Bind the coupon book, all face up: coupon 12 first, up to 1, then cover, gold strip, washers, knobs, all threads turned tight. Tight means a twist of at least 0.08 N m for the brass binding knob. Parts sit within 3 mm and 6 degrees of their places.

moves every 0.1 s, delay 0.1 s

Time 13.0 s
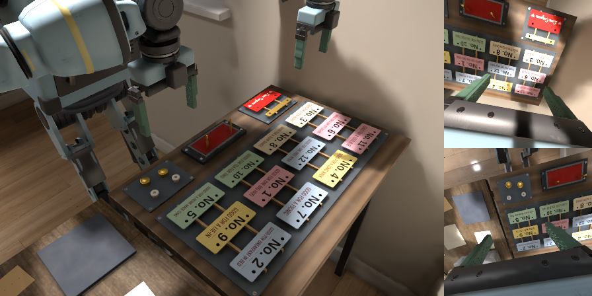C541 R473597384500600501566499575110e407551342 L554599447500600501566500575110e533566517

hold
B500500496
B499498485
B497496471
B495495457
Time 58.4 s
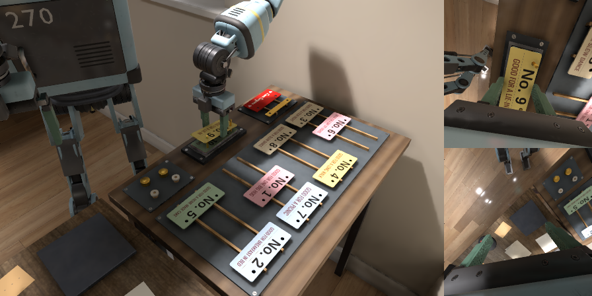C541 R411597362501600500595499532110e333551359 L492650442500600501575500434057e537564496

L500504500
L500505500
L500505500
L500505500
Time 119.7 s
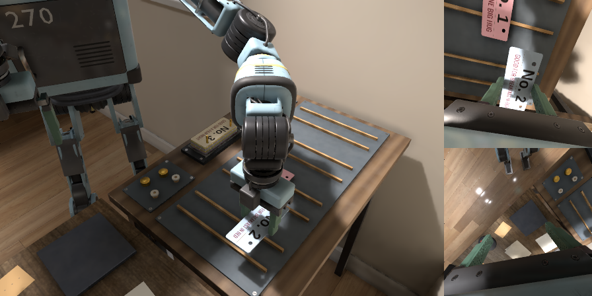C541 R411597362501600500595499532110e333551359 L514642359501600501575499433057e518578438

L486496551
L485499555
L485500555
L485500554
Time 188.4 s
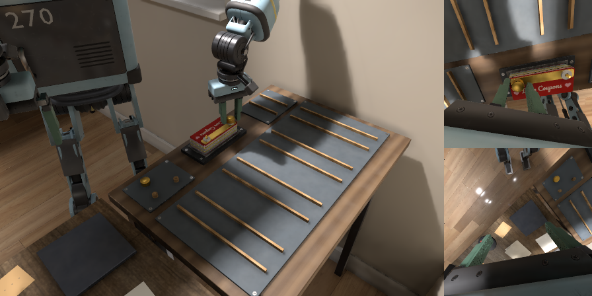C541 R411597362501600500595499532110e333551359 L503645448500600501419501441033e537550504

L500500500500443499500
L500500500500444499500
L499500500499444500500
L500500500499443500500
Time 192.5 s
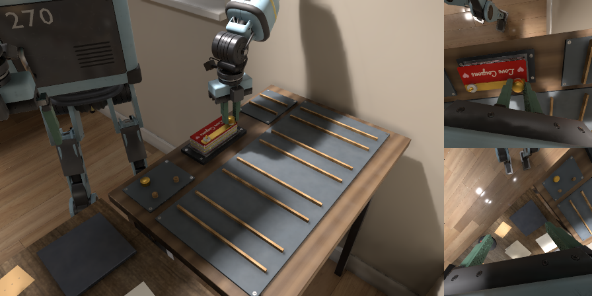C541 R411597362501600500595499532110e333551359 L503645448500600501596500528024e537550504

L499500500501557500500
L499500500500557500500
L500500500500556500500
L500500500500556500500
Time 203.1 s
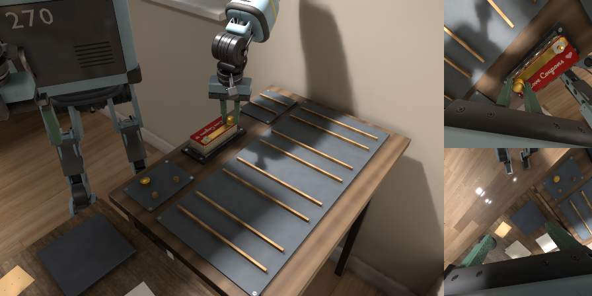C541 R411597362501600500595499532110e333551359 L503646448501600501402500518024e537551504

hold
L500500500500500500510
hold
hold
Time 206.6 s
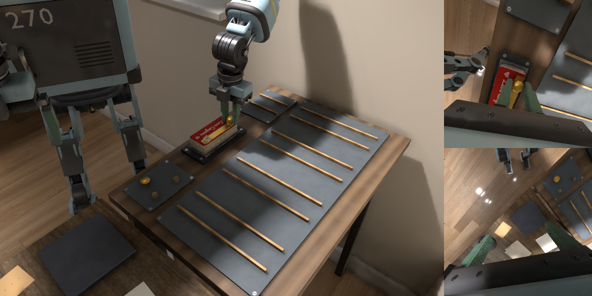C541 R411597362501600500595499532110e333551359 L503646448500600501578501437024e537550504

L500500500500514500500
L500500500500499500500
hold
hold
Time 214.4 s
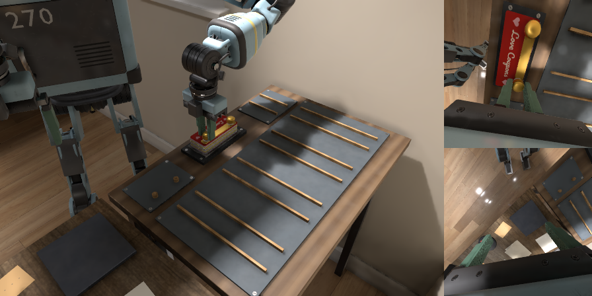C541 R411597363501600500595499532110e333551359 L487645430501600501575500434024e533576489

hold
hold
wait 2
L500500500500516500500
L500500500500532500500
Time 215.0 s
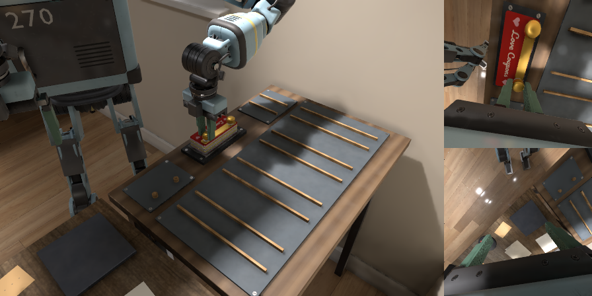C541 R411597362501600500595499532110e333551359 L487645430501600501573500432024e533575489

L500500500501543500500
L500500500501548500500
L500500500501551500500
L500500500501551500500
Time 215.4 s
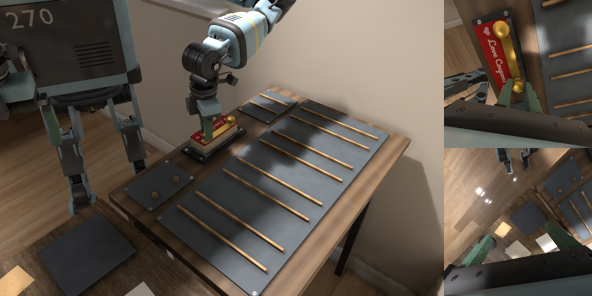C541 R411597362501600500595499532110e333551359 L487645430501600501517501401024e534574488

L500500500501551500500
L500500500501551500500
L500500500501551500500
L500500500501551500500
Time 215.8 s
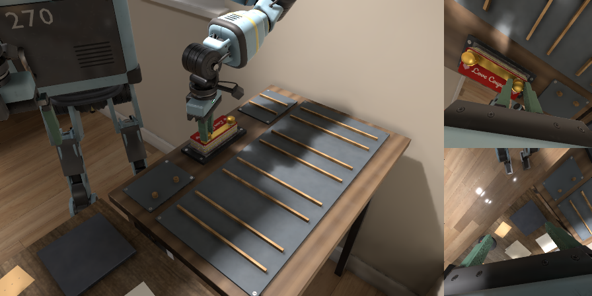C541 R411597362501600500595499532110e333551359 L487645430501600501445501417024e535572486

L500500500501551500500
L500500500500552500500
L500500500500552500500
L500500500500550500500
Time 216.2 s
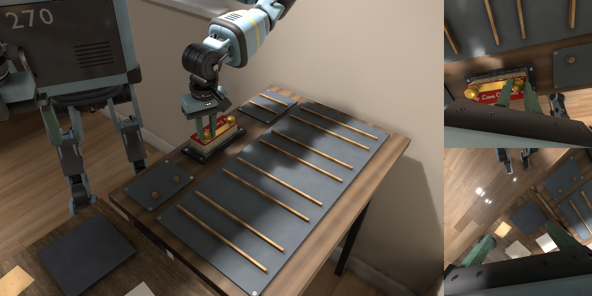C541 R411597362501600500595499532110e333551359 L487645430501600501403501478024e536571485

L500500500500545500500
L501501500500539500510
L501501500500524500500
hold
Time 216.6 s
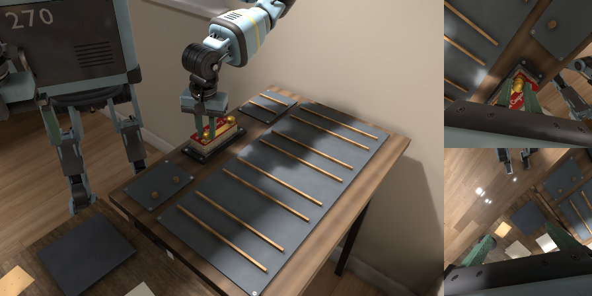C541 R411597362501600500595499532110e333551359 L487645430501600501408500538033e536569485

hold
L499500500500497500500
L499500501500483500500
L500500500500466500500
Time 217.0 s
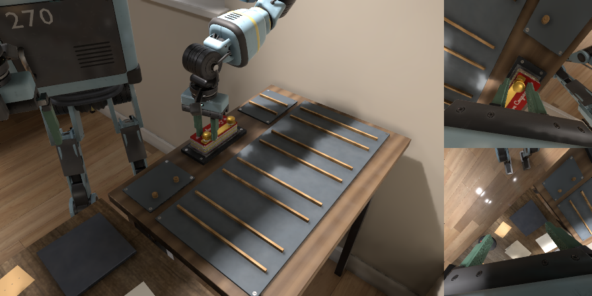C541 R411597362501600500595499532110e333551359 L487645430501600501407500537034e536570485

L500499500500453500500
L500500500500447500500
L500500500500444500500e500501501
L500500500500443500500
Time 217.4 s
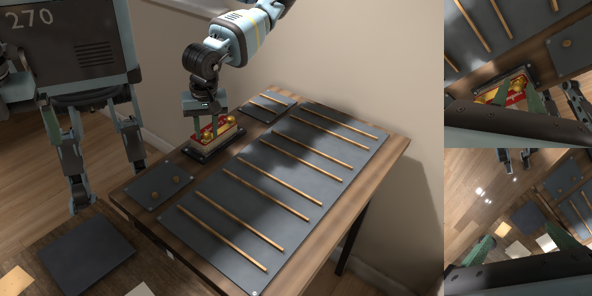C541 R411597362501600500595499532110e333551359 L487645430500600501405501469034e535571486

L500500500499443500500
L500500500499443500500
L500500500500444500500
L500500500500444500500
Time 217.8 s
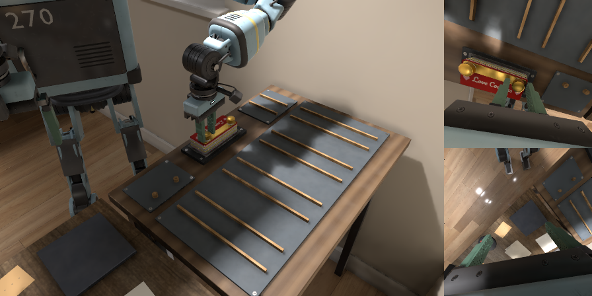C541 R411597362501600500595499532110e333551359 L487645430500600500460500408034e535573487

L500500500500443500500
L500500500500443500500
L500500500500444500500
L500500500500444500500
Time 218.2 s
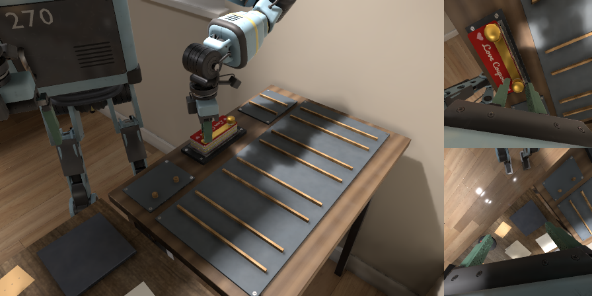C541 R411597362501600500595499532110e333551359 L487645430500600501541500409034e534575489

L500500500500443500500
L500500500500443500500
L500500500500444500500
L500500500500444500500e497505502
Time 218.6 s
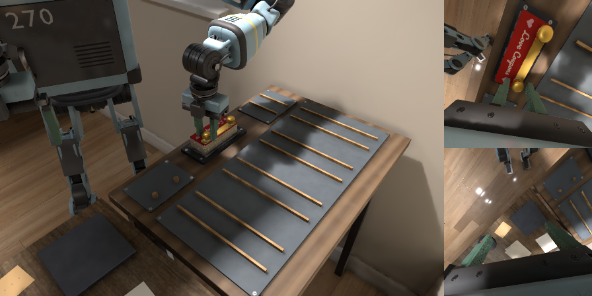C541 R411597362501600500595499532110e333551359 L487645430500600501595500470034e532578490

L500500500500444500500
L500500500500443499500
L500501500500443499500
L500500500499443500500
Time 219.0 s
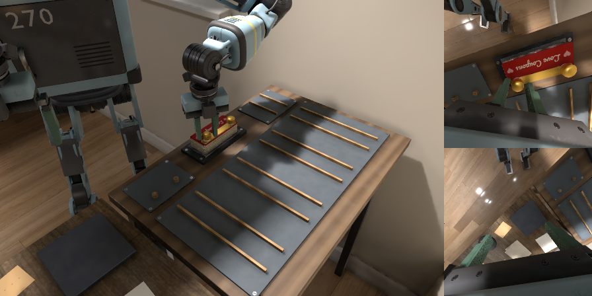C541 R411597362501600500595499532110e333551359 L487645430501600501587499550034e530582492

L500500500499444500500
L500500500500444500500
L500500500500444500500e493510505
L500500500499445500500
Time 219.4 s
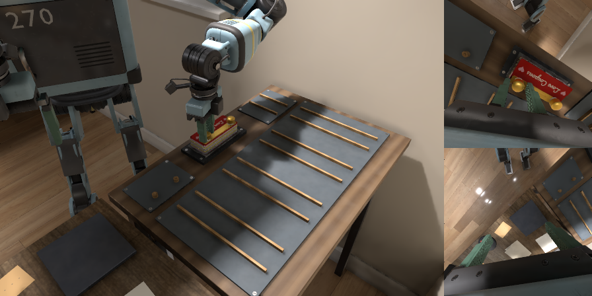C541 R411597362501600500595499532110e333551359 L487645430500600501521499598034e527586494

L500500500500449500500
L500501501500457500500
L500500500500474500500
hold
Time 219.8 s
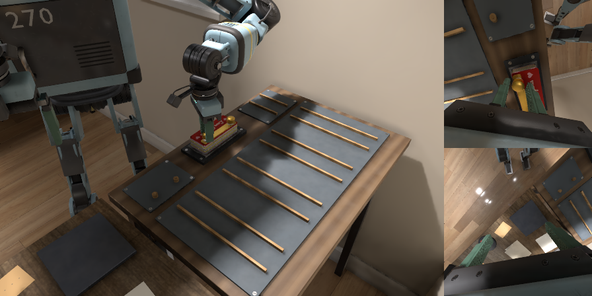C541 R411597362501600500595499532110e333551359 L487645430500600501454499589034e524590497

L500500500
L500501500500501499482
hold
L500500500500500500500
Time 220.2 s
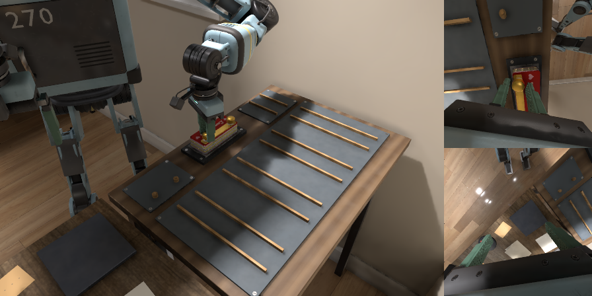C541 R411597362501600500595499532110e333551359 L487645430501600501452500588025e524591497

hold
hold
hold
L500499500500518500500
L500499500500536500500
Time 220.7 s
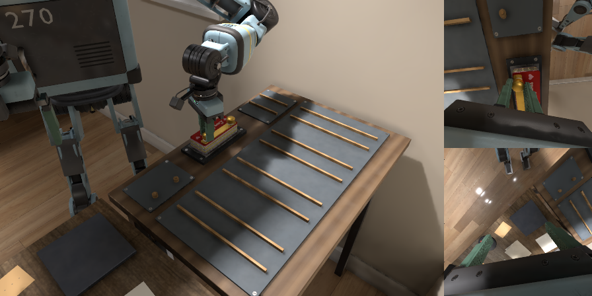C541 R411597362501600500595499532110e333551359 L487645430501600501454500589024e524590496

L500500500500547500500
L500500500501553500500
L500499500501556500500
L500499500501557500500
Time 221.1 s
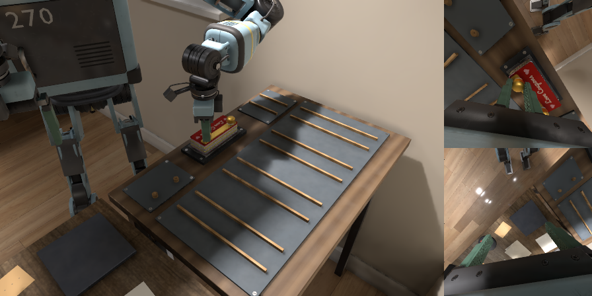C541 R411597362501600500595499532110e333551359 L487645430501600501524499597024e528584494

L500500500501557500500
L500499500501556500500
L500499500501556500500
L500500500501557500500
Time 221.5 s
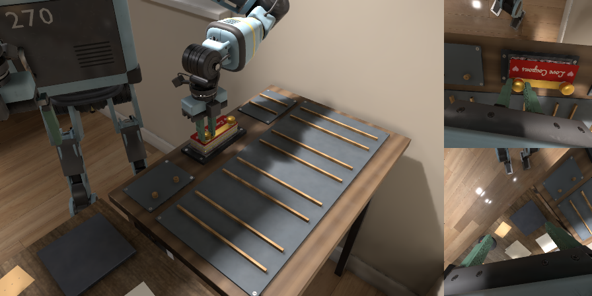C541 R411597362501600500595499532110e333551359 L487645430501600501588499547024e531580491

L500500500500557500500
L500499500500556500500
L500500500500556500500
L500500500501557500500
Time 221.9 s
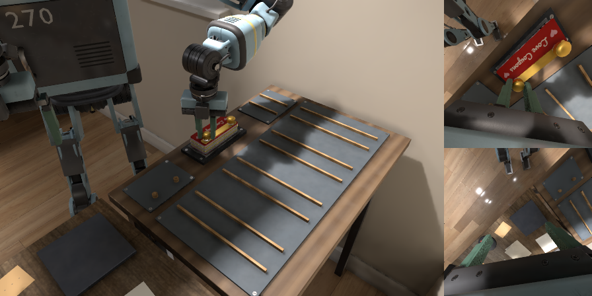C541 R411597362501600500595499532110e333551359 L487645430500600500594500467024e533577490

L500499500501557500500
L500499500500556500500
L500500500500556500500
L500500501500557500500
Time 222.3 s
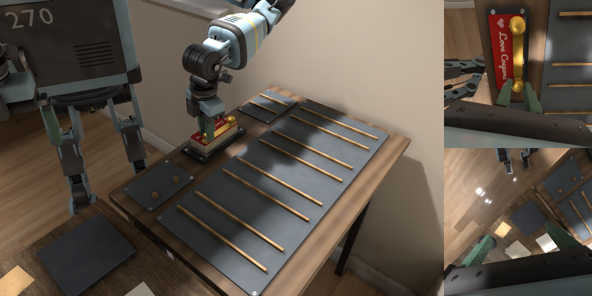C541 R411597362501600500595499532110e333551359 L487645430500600501539500408024e534575488

L500499500500557500500
L500499500500557500500
L500500500501557500500
L500500500501556500500
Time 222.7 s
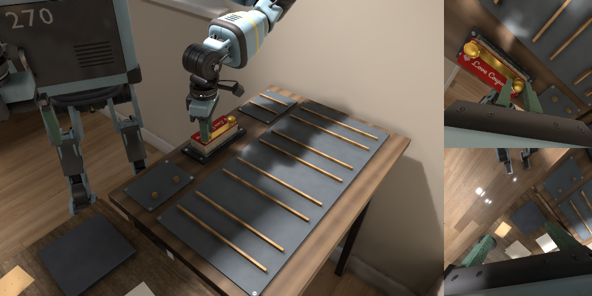C541 R411597362501600500595499532110e333551359 L487645430500600500457501410024e535573487

L500499500500556500500e503493495
L500499500500557500500
L500500500500557500500
L500499500500555500500
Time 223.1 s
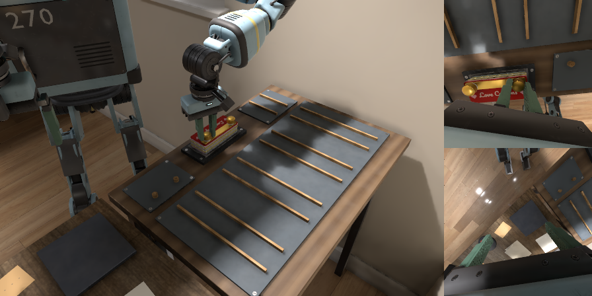C541 R411597362501600500595499532110e333551359 L487645430500600501404500471024e536570485

L500499500500551500500
L500500500500543500510
L500500500500525500509
L500500500500509500500
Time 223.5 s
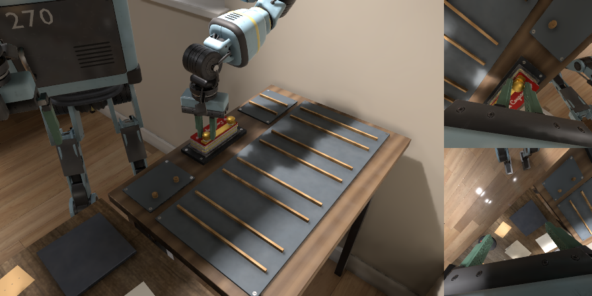C541 R411597362501600500595499532110e333551359 L487645430500600501408500538034e536569485

hold
L500500500500497500500
L500500500500482500500
L500500500500466500500
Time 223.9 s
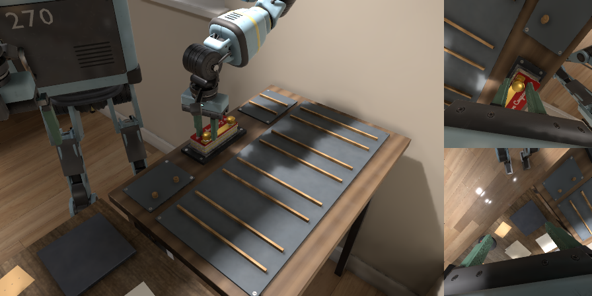C541 R411597362501600500595499532110e333551359 L487645430500600501407500537033e536569485

L500500500500454500500
L500500500500447500500
L500500500500444500500
L500500500500443500500
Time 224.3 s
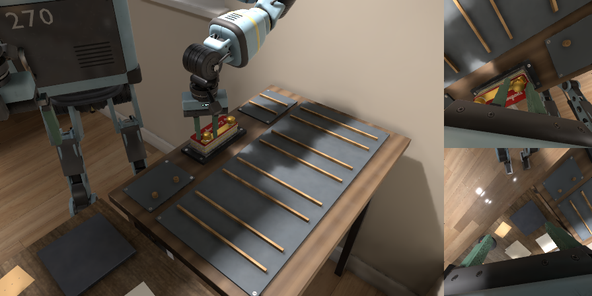C541 R411597362501600500595499532110e333551359 L487645430500600501405500469033e535571486

L500500500500443500500
L500500500500443500500e499502501
L500500500500443499500
L501500500500444499500
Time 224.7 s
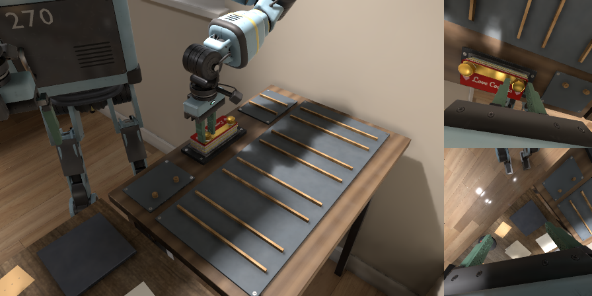C541 R411597362501600500595499532110e333551359 L487645430500600501460501408033e535573487

L500500500500444500500
L500500500500443500500
L500500500500443500500
L500500500499444500500
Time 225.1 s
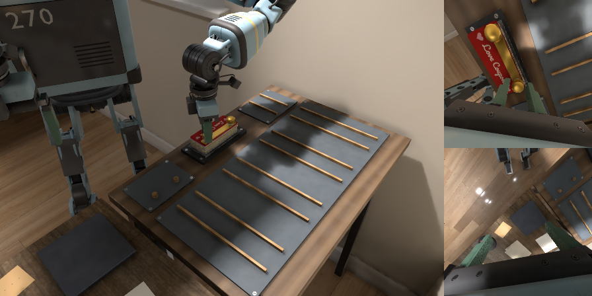C541 R411597362501600500595499532110e333551359 L487645430501600501541501409033e534575488

L500500500499444500500
L500500500500444500500
L500500500500443500500
L500500500500443500500e497505503
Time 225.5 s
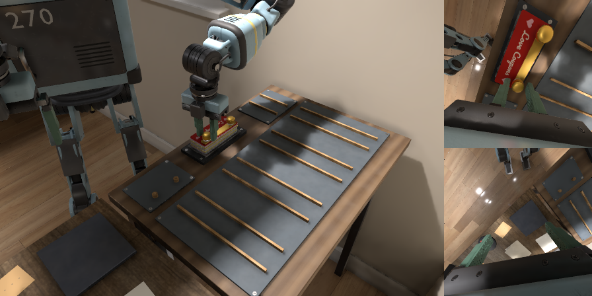C541 R411597362501600500595499532110e333551359 L487645430501600501595500469033e532578490

L500500500500444500500
L500500500500444500500
L500501501500443500500
L500500500499443500500
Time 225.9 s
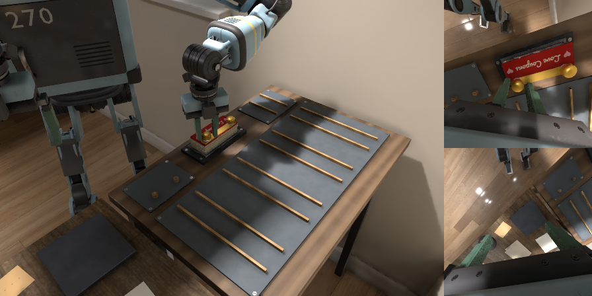C541 R411597362501600500595499532110e333551359 L487645430500600501587499550033e530581492

L500500500499444500500
L500500500500444500500
L500500500500443500500e493511504
L500500500500444499500
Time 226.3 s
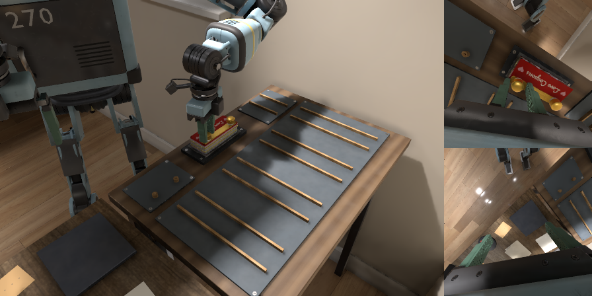C541 R411597362501600500595499532110e333551359 L487645430500600501521499598033e527586494

L500500500500449500500
L500500500500458500500
L500500500500475500500
L500500500
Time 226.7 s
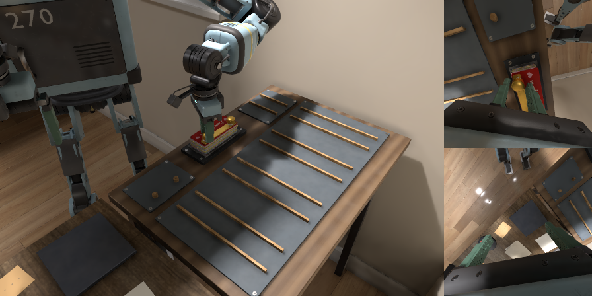C541 R411597362501600500595499532110e333551359 L487645430500600501455499589033e524590496

hold
L500500500500500500482
hold
hold
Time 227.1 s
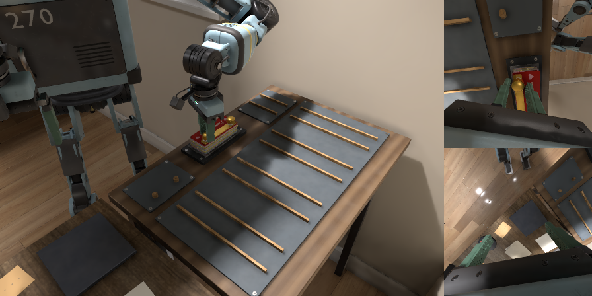C541 R411597362501600500595499532110e333551359 L487645430500600501452499587024e524590497

hold
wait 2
L500500500500518500500
L500500500500536500500
L500500500500548500500
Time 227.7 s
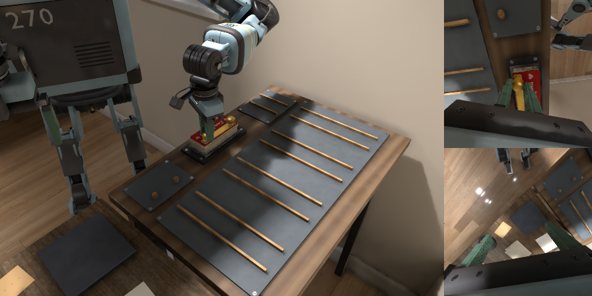C541 R411597362501600500595499532110e333551359 L487645430500600501468499595024e526588496

L500500500500553500500
L499500500500556500500
L500500500500556500500
L500500500500556500500
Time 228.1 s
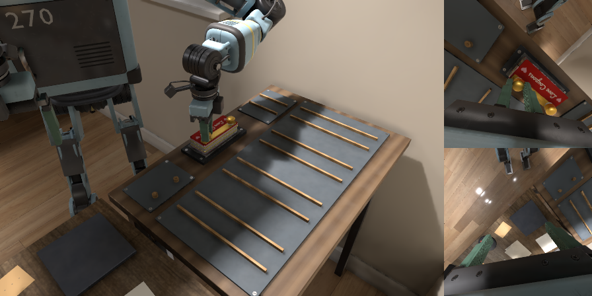C541 R411597362501600500595499532110e333551359 L487645429501600501544499590024e529583493

L500500501501557500500
L500500501501557500500
L500500501500556500500
L500500501500556500500e505490495
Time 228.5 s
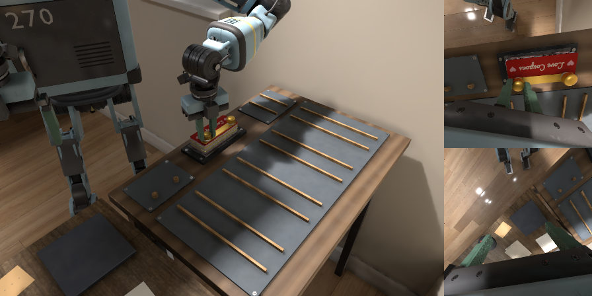C541 R411597362501600500595499532110e333551359 L487645429500600501596500528024e531579491

L500500501501557500500
L501500501501557500500
L501500501500556499500
L500500501500556499500
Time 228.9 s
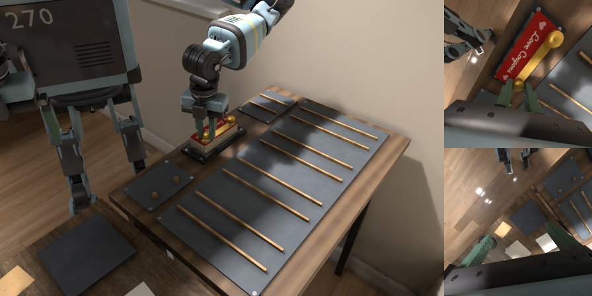C541 R411597362501600500595499532110e333551359 L487645429500600500585500447024e533576489

L501500501501557500500
L501500500501557500500
L501500500500556499500
L501500500500556499500
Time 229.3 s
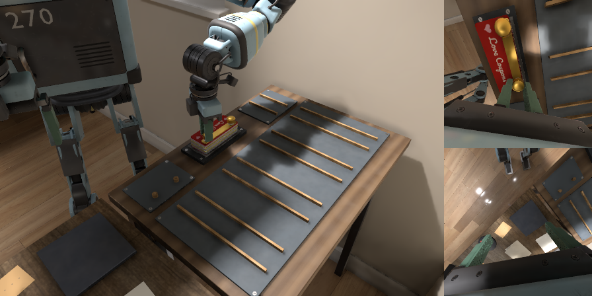C541 R411597362501600500595499532110e333551359 L487645430500600501518501402024e534574488

L501500500500557499500
L501500500500557500500
L501500499500556500500
L500500499500556499500
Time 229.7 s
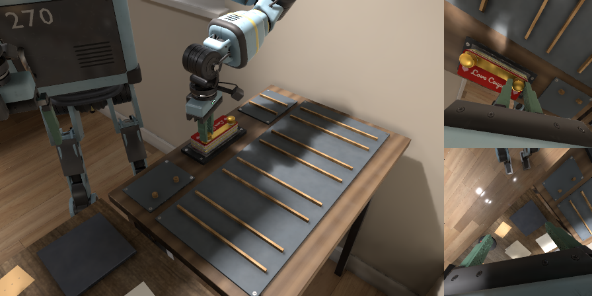C541 R411597362501600500595499532110e333551359 L487645430500600501439501420024e535572487

L500500499500557499500
L500500499500557500500
L500500499500556500500e503493495
L500500500500551500500
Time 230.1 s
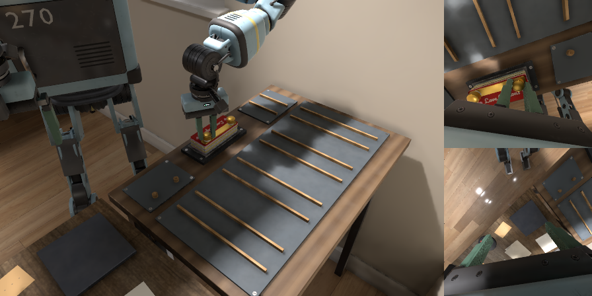C541 R411597362501600500595499532110e333551359 L487645430500600501400500491024e536570485

L500500500500543500510
L500500500500525500500
L500500500500509499500
hold
